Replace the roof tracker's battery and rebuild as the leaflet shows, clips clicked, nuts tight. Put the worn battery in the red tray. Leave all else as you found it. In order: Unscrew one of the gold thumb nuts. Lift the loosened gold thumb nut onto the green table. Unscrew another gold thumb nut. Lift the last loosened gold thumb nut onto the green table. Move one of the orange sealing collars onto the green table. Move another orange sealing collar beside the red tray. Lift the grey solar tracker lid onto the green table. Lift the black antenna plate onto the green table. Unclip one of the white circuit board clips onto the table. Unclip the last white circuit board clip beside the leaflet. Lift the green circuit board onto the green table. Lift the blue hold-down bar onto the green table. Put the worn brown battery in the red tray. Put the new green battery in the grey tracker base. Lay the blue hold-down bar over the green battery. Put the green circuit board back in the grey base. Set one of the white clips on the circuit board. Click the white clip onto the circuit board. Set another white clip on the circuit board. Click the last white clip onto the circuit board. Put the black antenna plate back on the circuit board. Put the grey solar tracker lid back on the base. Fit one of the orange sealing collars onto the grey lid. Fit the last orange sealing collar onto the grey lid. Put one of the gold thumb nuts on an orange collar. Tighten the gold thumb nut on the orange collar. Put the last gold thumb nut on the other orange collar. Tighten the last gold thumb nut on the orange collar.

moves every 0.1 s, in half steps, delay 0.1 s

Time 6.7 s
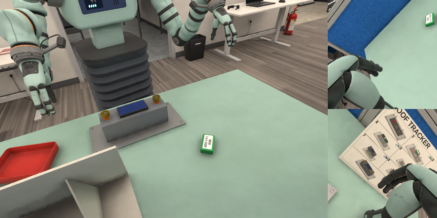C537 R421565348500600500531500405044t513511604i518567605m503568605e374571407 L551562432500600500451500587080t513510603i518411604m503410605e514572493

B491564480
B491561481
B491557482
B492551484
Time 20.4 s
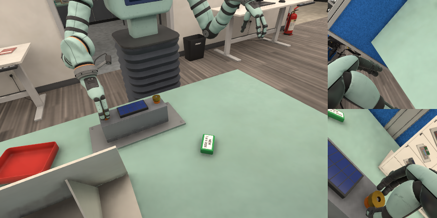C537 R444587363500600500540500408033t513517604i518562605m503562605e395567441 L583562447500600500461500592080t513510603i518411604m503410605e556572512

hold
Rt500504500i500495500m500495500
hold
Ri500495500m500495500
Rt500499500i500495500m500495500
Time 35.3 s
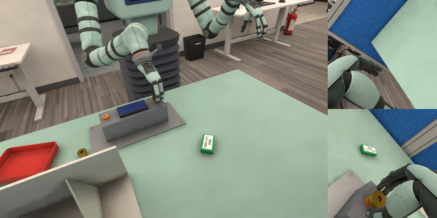C537 R484587380500600500540500408033t512517604i518562605m503562605e417570440 L583562448500600500461500592080t513510603i518411604m503410605e556572513

hold
R516498499
R526498493
R490498481
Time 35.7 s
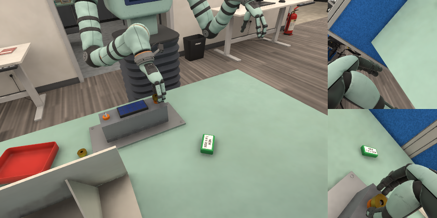C537 R487587380500600500540500408033t512517604i518562605m503562605e418569440 L583562448500600500461500592080t513510603i518411604m503410605e556572513

R448498475
R443496497t497502500e455504504
R467498528t497505500
R521498542
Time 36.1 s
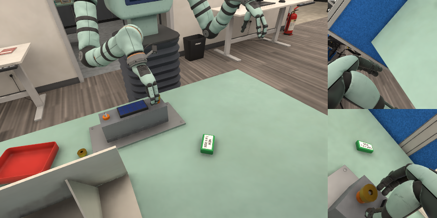C537 R479587379500600500540500408034t513515604i518562605m503562605e414569439 L583562448500600500461500592080t513510603i518411604m503410605e556572513

R566496537
R565496509
R533496476t500499500
R475496462
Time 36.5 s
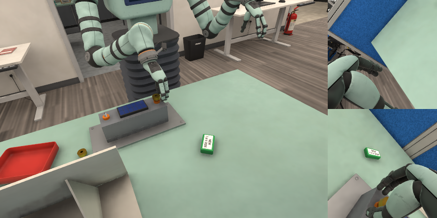C537 R489587382500600500540500408033t513517604i518562605m503563605e420570441 L583562447500600500461500592080t513510603i518411604m503410605e556572512

R428498465
R432498496e450504505
R465498527t495505500
R523498542t499502500
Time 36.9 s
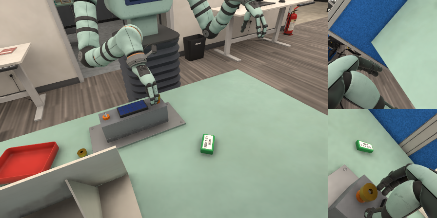C537 R479587379500600500540500408035t513515605i518562605m503562605e413569439 L583562448500600500461500592080t513510603i518411604m503410605e556572513

R568496538
R566496508
R531496476
R473496461
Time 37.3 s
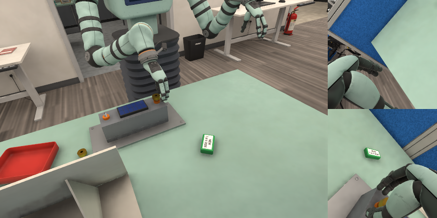C537 R490587382500600500540500408034t512516605i518562605m503563605e420570441 L583562447500600500461500592080t513510603i518411604m503410605e556572512

R430498466
R434498497
R467498528t498505499e472512519
R525496543e513510514
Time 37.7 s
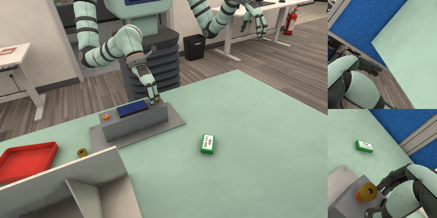C537 R479587379500600500540500408035t513515605i518562605m503562605e414569439 L583562447500600500461500592080t513510603i518411604m503410605e556572513

R568496538t500501500e549502505
R563498508
R529498475
R471496460
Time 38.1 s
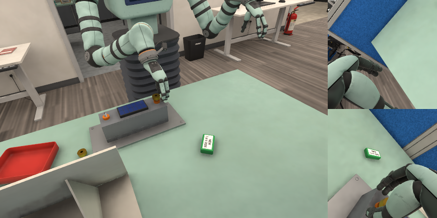C537 R490587382500600500540500408034t513517604i518562605m503563605e420569440 L583562448500600500461500592080t513510603i518411604m503410605e556572512

R428496465
R434496497
R469498529
R527498543
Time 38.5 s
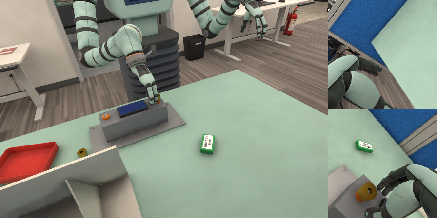C537 R479587379500600500540500408034t513516605i518562605m503562605e413569439 L583562447500600500461500592080t513510603i518411604m503410605e556572513

R565496539
R538496509e525494491
R492494480e492490480
R479494480
